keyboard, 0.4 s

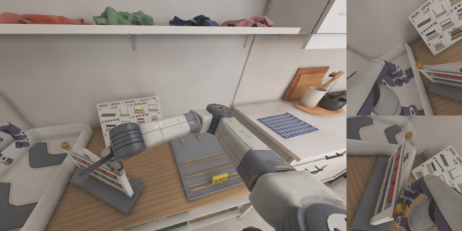R -203 402 234, -2 100 -3, -80 1 60, 19, tips 15 27 124, 24 61 125, 6 61 125, -10 43 56, -22 42 51. L -468 282 218, 0 100 -1, 36 -1 -93, 46, tips 15 -16 124, 24 -75 125, 6 -78 125, -10 -40 66, -21 -39 60. Base. Head -22 35. Camera 643, 0 57 82, 100 0 0

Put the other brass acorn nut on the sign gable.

R> x15 L> a10 f55 w81 q19 x10 thumb 0 -4 -1 index 0 4 0 middle 0 3 -1 ring 0 1 -1
